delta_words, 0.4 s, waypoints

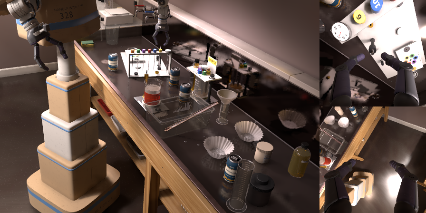R -374 573 1286, 54 82 -17, -53 18 -83, 84, tips 0 -51 146, 0 50 146. L 66 851 2332, 0 100 0, -96 0 28, 40, tips 0 28 146, 0 -28 147. Base. Camera 1059, 3 50 86, 100 -7 0

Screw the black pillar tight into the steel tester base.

R right 0 tipaway 0 open 1t500500500i500500500 L down 4 near 1t500500500i500500500 B500500500
